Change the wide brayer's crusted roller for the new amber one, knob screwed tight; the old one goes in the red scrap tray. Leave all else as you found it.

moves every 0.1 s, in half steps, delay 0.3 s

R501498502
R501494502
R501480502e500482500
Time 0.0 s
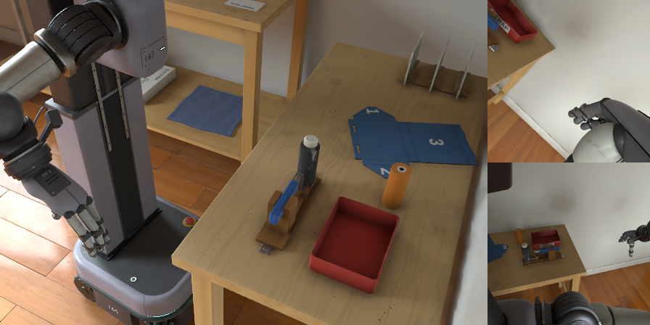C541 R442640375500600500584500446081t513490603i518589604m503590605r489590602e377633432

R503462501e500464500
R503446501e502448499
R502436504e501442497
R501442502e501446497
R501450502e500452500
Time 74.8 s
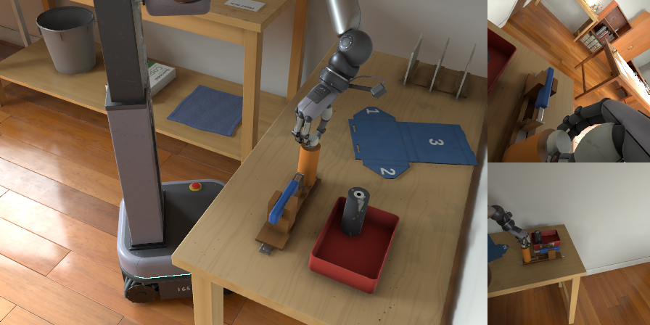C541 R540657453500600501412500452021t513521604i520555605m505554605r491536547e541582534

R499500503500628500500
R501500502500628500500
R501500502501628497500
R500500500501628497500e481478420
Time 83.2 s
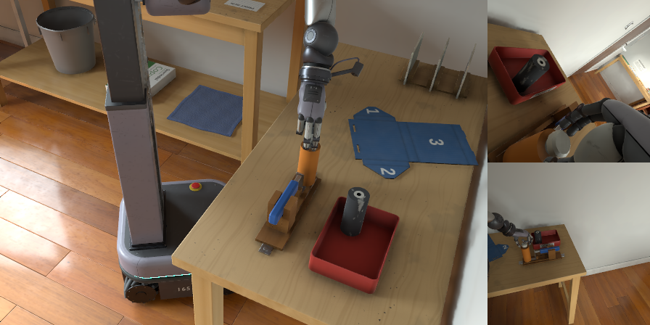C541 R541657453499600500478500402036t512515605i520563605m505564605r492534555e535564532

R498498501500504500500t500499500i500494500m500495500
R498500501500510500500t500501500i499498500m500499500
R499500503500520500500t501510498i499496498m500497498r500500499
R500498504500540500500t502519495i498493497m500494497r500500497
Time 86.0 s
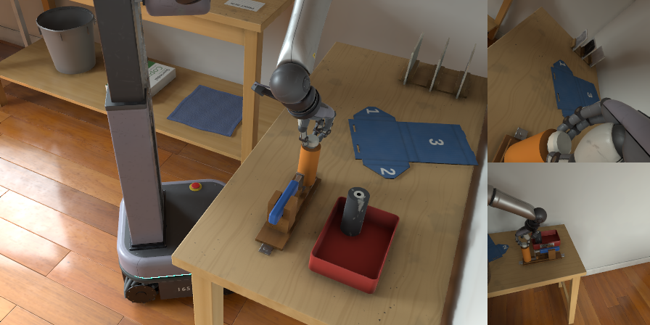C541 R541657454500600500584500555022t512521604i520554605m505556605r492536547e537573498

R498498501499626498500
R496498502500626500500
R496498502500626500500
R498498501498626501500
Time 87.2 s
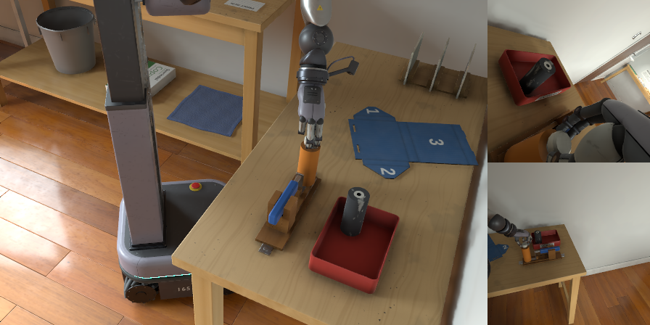C541 R541657453500600500478500402021t512521604i521554605m505555605r492536547e531556522

Rt503514496i499494498m499493497
R497498504500506500500
hold
Rm500493498
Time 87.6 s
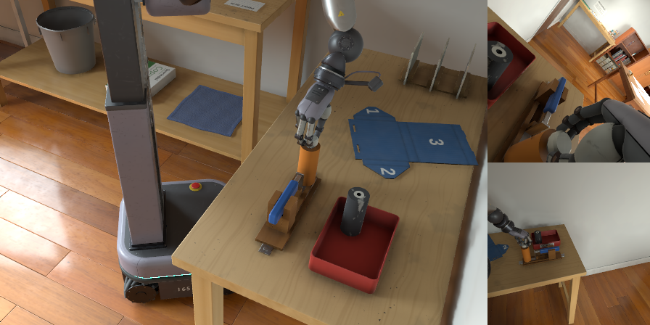C541 R541657453500600500430500428021t512521604i520554605m505555605r492536547e533558517

Rt502510498i499495499m500495499
Rt500504500i499498500m500498500
R498498501500498500500t500499500i500501500m500501500
R498498501500492500500t500498500i500502500m500502500
R498498501500484500500t500497500i500503500m500503500
R498498501500466500500t500497500i500504500m500504500
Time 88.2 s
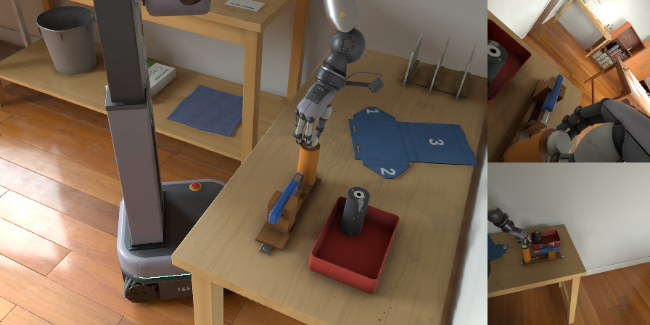C541 R541657454500600500428500430023t512520605i521555606m505556605r492536547e533558517

R498498501500444500500t500495500i500507500m500506500r500499504
R498498501500414500500
R498498501500390500500t500498500i499504500r500500505
R499498503500378500500r500499505
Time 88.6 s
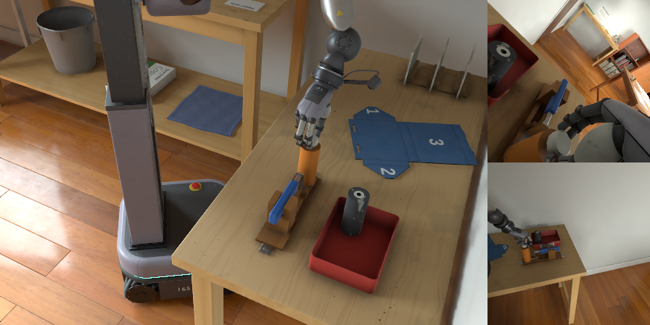C541 R541657453500600501439500421030t512517605i521559605m505560605r492536547e533558518

R500498504500374500500t500501500e512520530
R502500504500374500500r500499503
R501500506502374499500
R502498504502372499500
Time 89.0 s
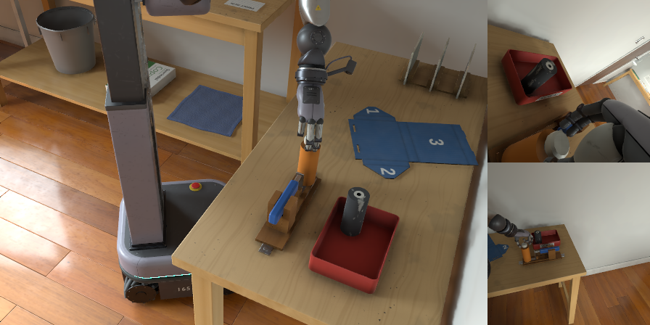C541 R540657453499600500502500400037t512514604i520564605m505564605r492534553e531556523

R499498503501372497500
R501498502501372497500
R501498502501374497500
R502498504500374500500e503534420
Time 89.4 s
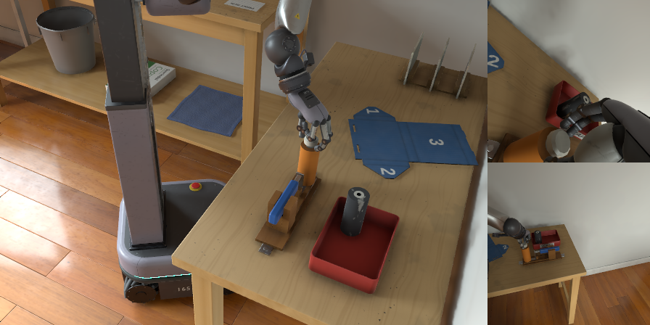C541 R541657453498600500573501431037t512515604i520564605m505564605r492534555e536562521

R500498504500374500500
R497498504500372500500
R497498504502372499500
R499498503502374499500
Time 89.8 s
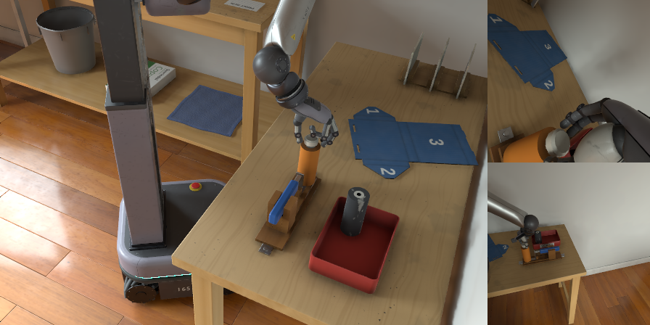C541 R541657453499600499600501504037t512515604i520564605m505564605r492534555e537567506

R499498503501374502500
R499498503501374502500
R497498504501374502500
R497500504500374500500
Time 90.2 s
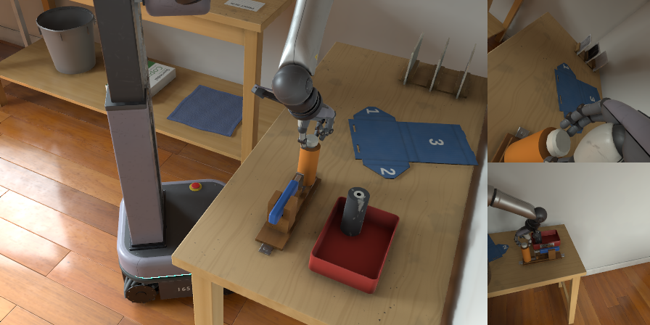C541 R541657453500600500567500574037t512515604i520564605m505564605r492534555e537574497

R499500503500374500500
R499498503500374500500
R499498503500374500500
R499498503500374500500
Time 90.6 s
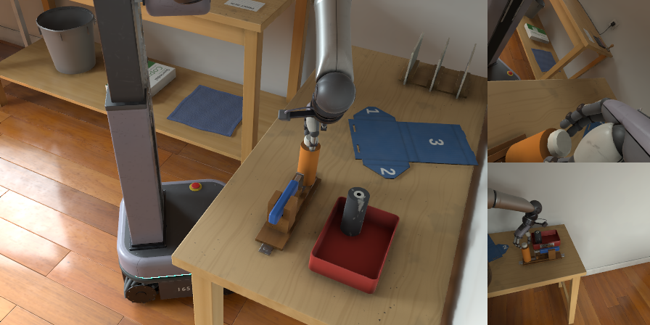C541 R541657453500600500494500600037t512515604i520564605m505564605r492534555e539581496

R499498503501372502500
R499498503501372502500
R499498503501372502500
R499498503500374500500
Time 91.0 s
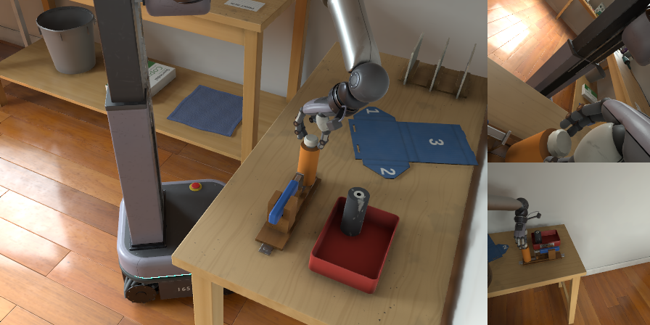C541 R541657454501600500425501566037t512515604i520564605m505564605r492534555e542585505

R498496501500374500500
R498496501500374500500
R498496501500372500500
R498498501500372500500
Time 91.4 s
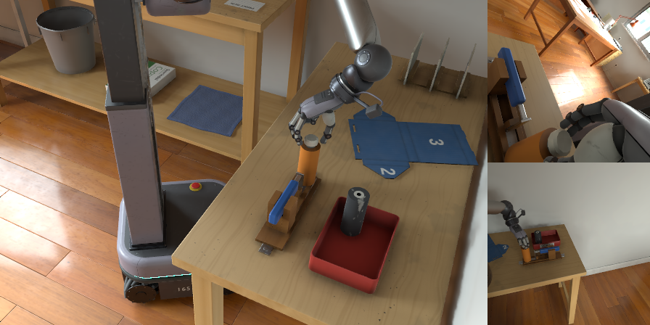C541 R541658454500600500400500492037t512515604i520564605m505564605r492534555e543585521

R497498499498376501500
R497498499498394501500
R500496500498418501500
R500496500498450501500
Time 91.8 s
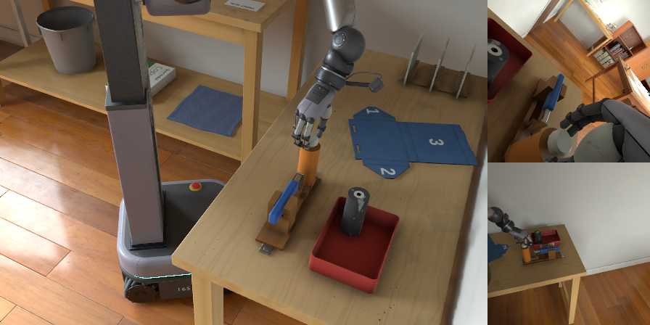C541 R541658454500600501436501423037t512515604i520564605m505564605r492534555e540578535

hold
hold
hold
hold
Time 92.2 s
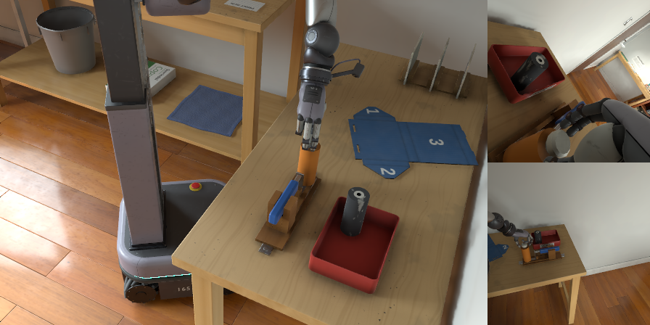C541 R540657453499600500477500403037t512515604i520564605m505564605r492534555e535565533

R499498503t500504500i500495500m501495500
Rt500505500
Rt500505500i500495500m500495500
R499498503499502498500t500504500i500495500m500494500
Rt500504500i500495500m500495500
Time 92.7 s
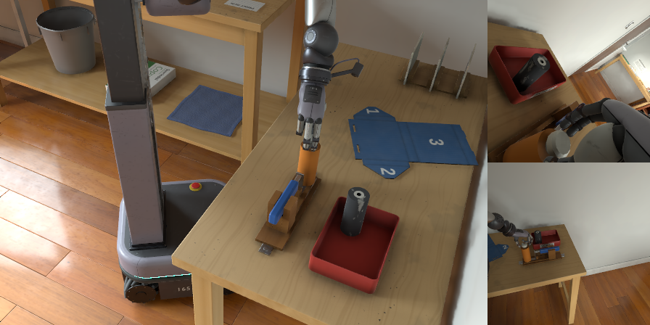C541 R541657453499600500478500402035t512515604i520563605m505563605r492534555e535564532

R499498503500504500500t500499500i500494500m500494500
R499498503500510500500t501505499i500497499m500497499
R499500503500520500500t501514496i499495498m499494497r500500498
R500500504500540500500t502523493i499492497m499492495
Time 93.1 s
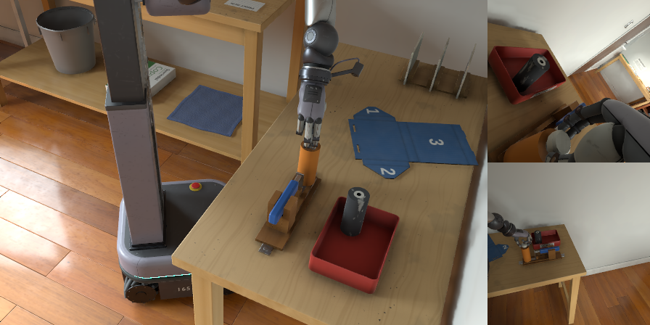C541 R541657453500600500477500403025t512520605i520557606m506557606r492534555e535564532

R500498504500562500500t503522493i498491497m499490495r500500497
R499498503500588500500i498490497m500489496
R499498503500610500500r500500498
R500498504500622500500r500500498
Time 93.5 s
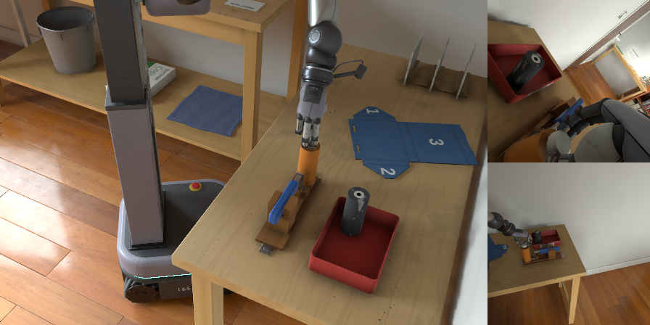C541 R541657454500600500466500406022t512521604i520556605m505556605r492534554e536568535

R500498504500626500500t502520494r500500498
R497498504500626500500
R497498504500626500500r500500498
R497498504500628500500
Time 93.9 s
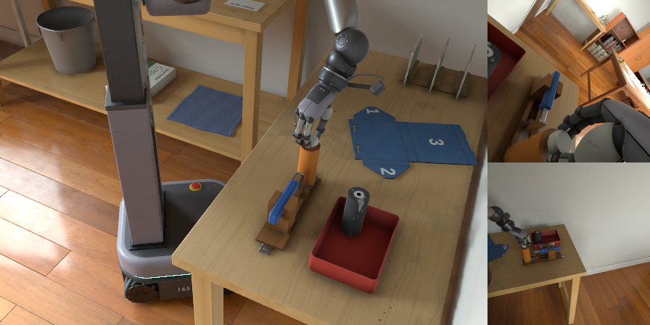C541 R541657454500600500417500444022t513522604i520556605m505557605r492534551e541582534

R500498504500628500500
R499498503500626500500r500501498
R499498503500626500500
R499498503501626497500e481474420
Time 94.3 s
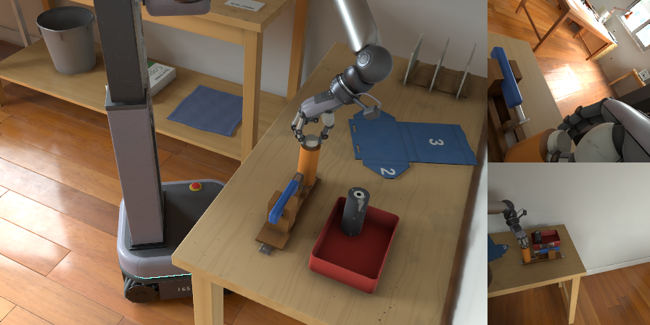C541 R541657454500600500402500519022t513522604i520556605m505556605r492534549e544588518

R499498503501626497500e476460429
R499498503500626500500r500501499
R499498503500626500500
R499498503500626500500
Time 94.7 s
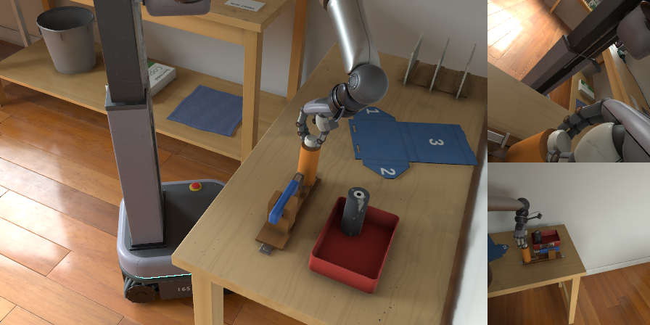C541 R541657454500600500445500583022t513522604i520556605m505556605r492535547e542586503

R499498503500626500500
R498498501500626500500
R498498501500626500500
R498498501500626500500
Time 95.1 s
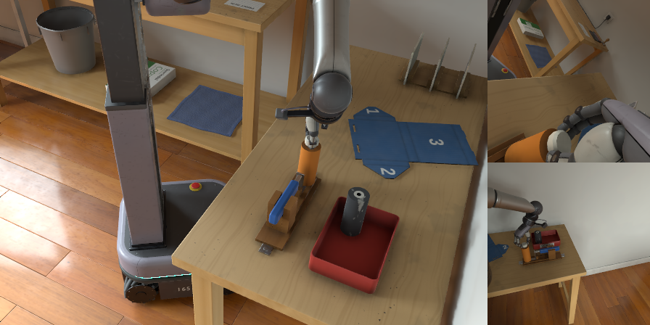C541 R541657454500600500520500598022t513521604i520555605m505556605r492536547e539580495

R498498501500626500500
R498498501499626498500
R498498501497626499500
R498498501498626501500
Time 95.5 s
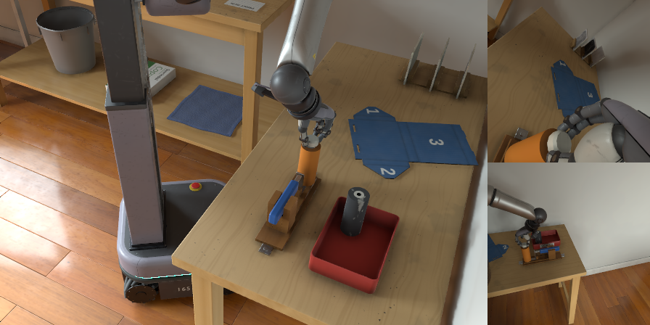C541 R541657454500600500584500555022t513522604i520555605m505556605r492536546e537573498

R498498501500626500500
R498498501500626500500
R498498501499626498500
R498498501499626498500
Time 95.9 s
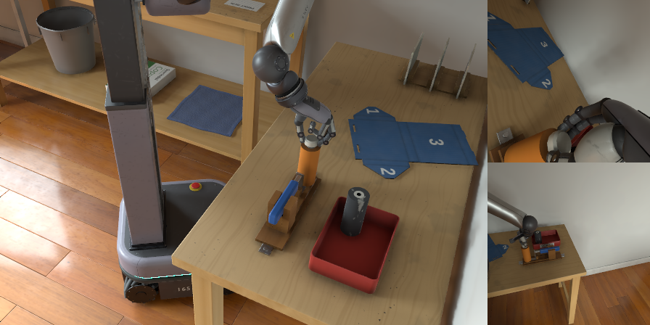C541 R541657453500600500598500479022t513522604i520555605m505556605r492536546e537566509

R498498501499626498500
R498498501500626500500
R496498502500626500500
R496498502500628500500
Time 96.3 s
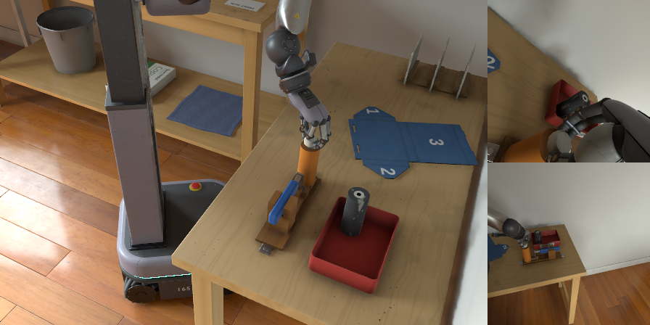C541 R541658453500600500554500416022t513522604i520555605m505556605r492536546e535561523

R497498504501624502500e505504464
R498498505501606502500
R498498505501582502500
R497498504500550500500t501520494
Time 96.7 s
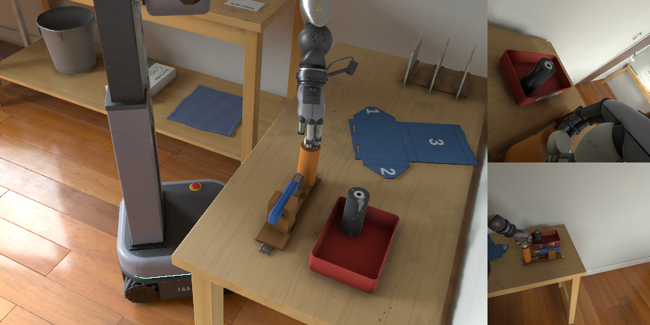C541 R541658453501600500478500402022t513521604i520555605m505556605r492536546e532556523

hold
hold
hold
Rt501516496i499493498m500492497
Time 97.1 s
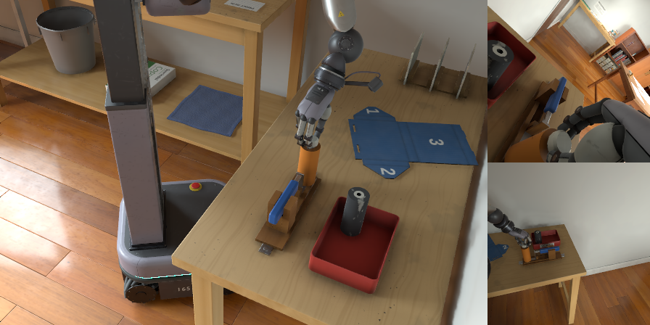C541 R541658454500600500430500428021t512522604i520556605m505556605r492536546e533559518

R499498503500498500500t500505499i500498499m500497499
R499498503500492500500t500499500i500501500m500501500
R499498503500484500500t500498500i500502500m500502500
R499498503500464500500t500497500i500503500m500503500
R498498501500442500500t500496500i500504500m500504500
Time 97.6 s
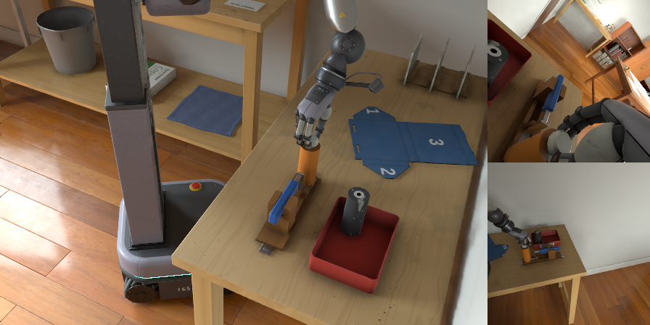C541 R541658454500600500429500430022t512521604i520556605m506557605r492536546e534559517

R498498501498414501500t500495500i500506500m500506500r500499504
R498498501498392501500r500498506
R499498503500378500500r500498507
R499498503501374502500e510516520
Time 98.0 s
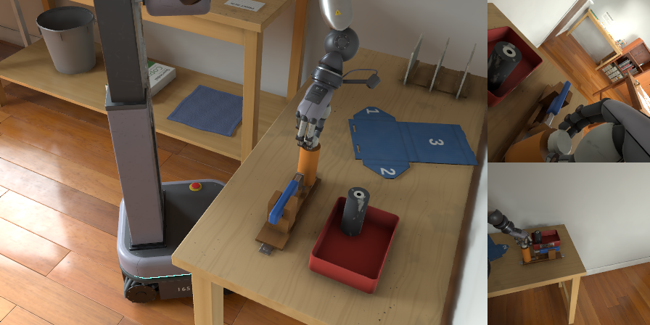C541 R541658454500600500444500417029t512518604i520559605m505560605r492536546e533558520

R499498503500374500500r500500503
R500500504502372499500
R501500506502372499500
R500498504502372499500r500500501
